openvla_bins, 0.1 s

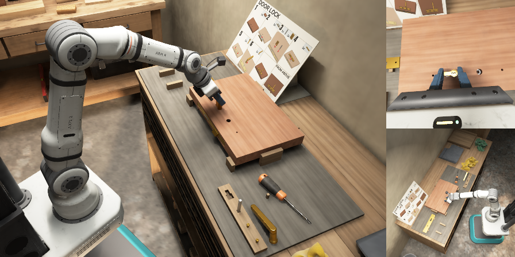R 95 -108 1200, 51 45 74, 38 65 -66, 32. Camera 886, 0 -71 -70

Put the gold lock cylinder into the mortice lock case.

128 131 132 128 128 128 0
